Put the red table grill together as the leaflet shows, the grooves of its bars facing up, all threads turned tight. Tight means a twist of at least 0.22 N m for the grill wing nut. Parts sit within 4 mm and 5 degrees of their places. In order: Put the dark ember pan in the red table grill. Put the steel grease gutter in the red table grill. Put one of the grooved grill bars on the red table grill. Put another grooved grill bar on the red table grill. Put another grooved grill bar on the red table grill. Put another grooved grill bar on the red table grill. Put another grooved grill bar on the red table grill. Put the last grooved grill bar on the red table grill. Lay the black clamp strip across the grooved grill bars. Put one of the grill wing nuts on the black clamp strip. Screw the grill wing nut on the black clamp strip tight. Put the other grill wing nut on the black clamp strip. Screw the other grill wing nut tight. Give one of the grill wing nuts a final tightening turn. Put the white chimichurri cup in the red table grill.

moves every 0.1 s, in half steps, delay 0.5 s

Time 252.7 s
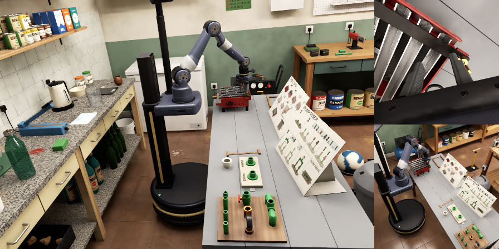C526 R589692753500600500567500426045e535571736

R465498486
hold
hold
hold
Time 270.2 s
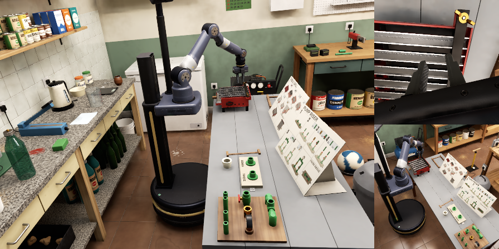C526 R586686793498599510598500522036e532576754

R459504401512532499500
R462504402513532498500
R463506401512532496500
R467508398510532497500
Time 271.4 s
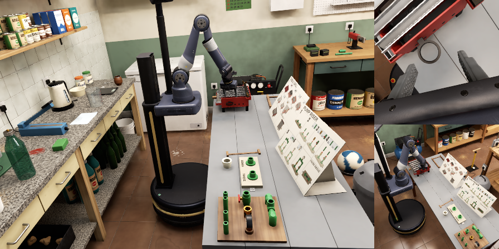C526 R561689729518593533587500451072e517557715

R485512393505528494500
R486510394505526494500
R486510394506526491500
R486512394506526491500
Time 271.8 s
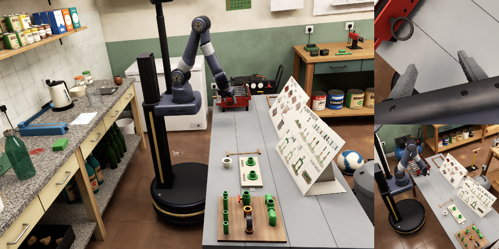C526 R556691707531589534574500433072e516558700

R485512393504526492500
R485512393504524492500
R485512393504524492500
R484514391501524492500
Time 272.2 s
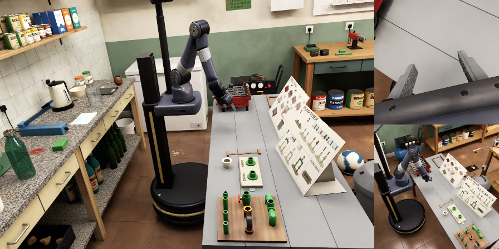C526 R553694683543585531559500419072e512562683

R483514394501524492500
R482514392501524492500
R482514392501524492500
R480514394501522492500
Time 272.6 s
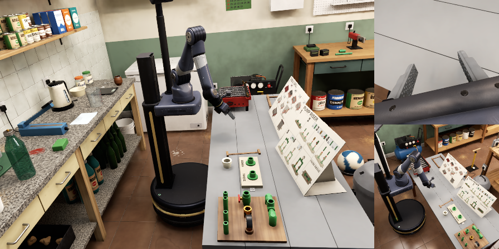C526 R549696659554580526543500410072e506568668

R480514394501522492500
R479514392501522492500
R479516395500522493500
R476516394499524491500
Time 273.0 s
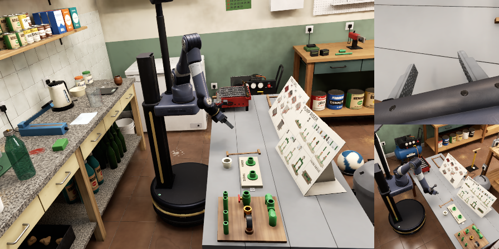C526 R545699636562576517526500403072e499575656

R476516394499522491500
R474516395499522491500
R473518394497522492500
R474518398498520494500
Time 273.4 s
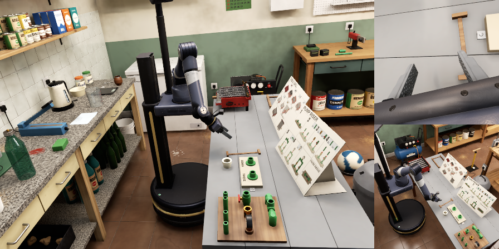C526 R541703612569572508510501401072e493584646

R478514417498516494500
R483508441498514494500
R491504470
R497500490
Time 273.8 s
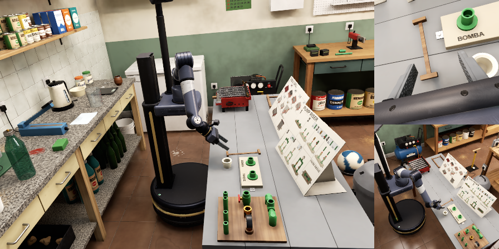C526 R535707589574567495494500400072e487595638

R500498500
hold
hold
hold
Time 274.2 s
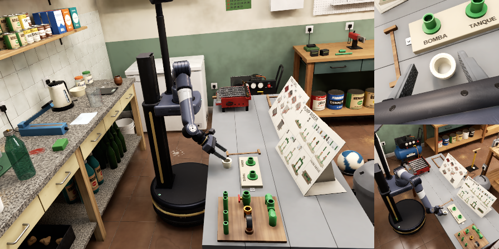C526 R531709572576564487483500402072e483605633

R502498503
R503498505
hold
hold
hold
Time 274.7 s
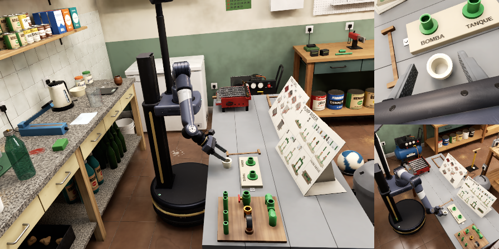C526 R530710572576564486482500402072e482606632

R506504501
R512512499
R514518500
R512522499
R507524500
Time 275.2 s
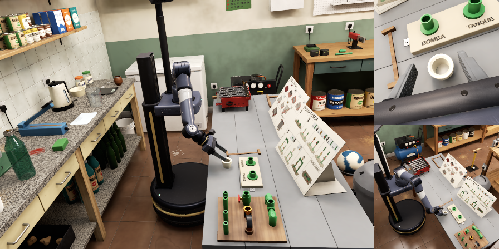C526 R531709572576564486482500402072e483606632

R506524501
R503520500
R501514502
R500508503
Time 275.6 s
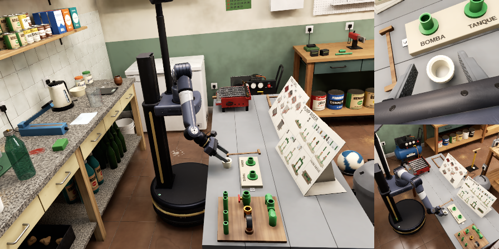C526 R533713572576564487482500402072e484608632

hold
hold
R500498503500500500460
R500498503500500500460
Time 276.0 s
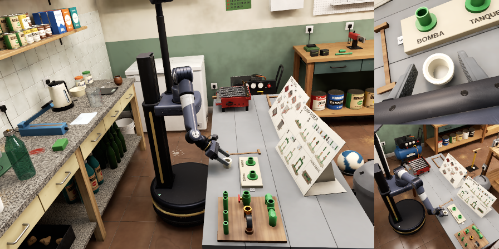C526 R534718571576564487482500402072e485613630

R500498500500500500460
R500498500500500500460
R500500503500500500460
R500500503500500500490
R500500503500500500490
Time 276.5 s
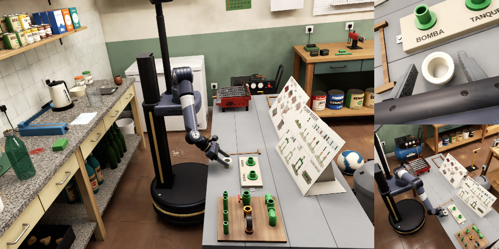C526 R534718571576564487482500402068e485613630

R500500503500500500490
hold
hold
hold
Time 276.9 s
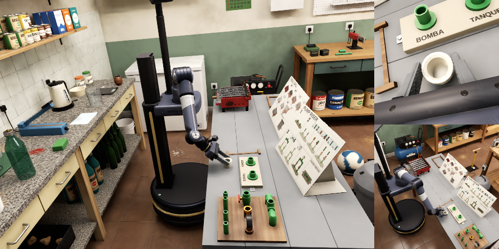C526 R534718571576564486482500402050e485613630

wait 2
R501490502
R501480502
R501466504
R501456512500498500500
R509452530500494500500
R518458556500490500500
R524464581500486500500
R528470601500482500500
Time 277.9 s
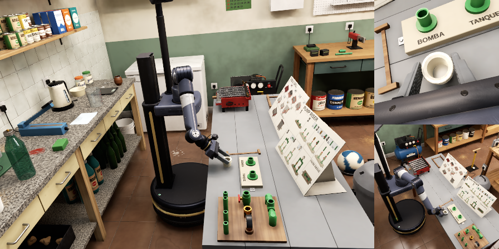C526 R534716571576564487482500402050e485612631

R529474609500480500500
R527476611500478500500
R526478609502478499500
R525480610502478499500
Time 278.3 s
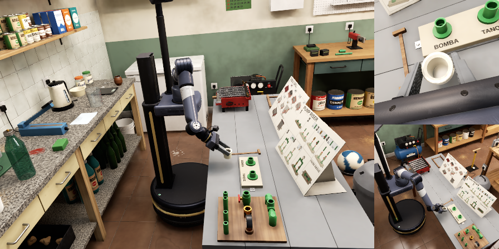C526 R537707580576564490487500401050e486602634

R523482611500480500500
R523482611500480500500
R523482611502480499500
R521482613502478499500
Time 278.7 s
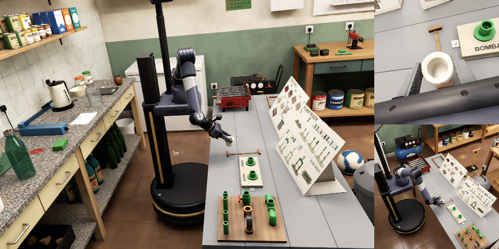C526 R543701603577564501502500400050e490590641

R520484611500478500500
R517486610500478500500
R517488613502478499500
R516488612502480499500
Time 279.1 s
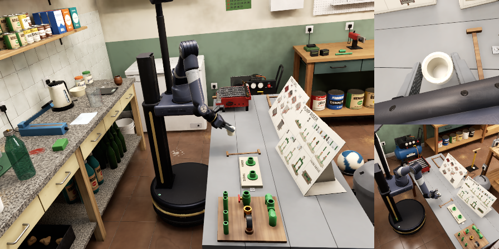C526 R548698627576564513517500401050e495582648

R516488612500480500500
R513488611500478500500
R511490612500478500500
R511490612502478499500
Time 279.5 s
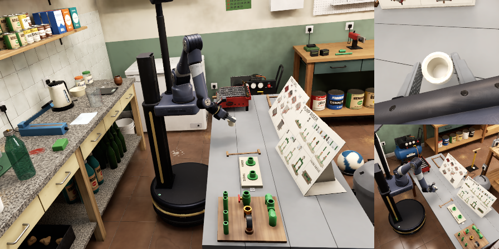C526 R552695651573564525532500405050e501576656

R510492611502478499500
R509492609500478500500
R509494612500478500500
R506496611502478499500
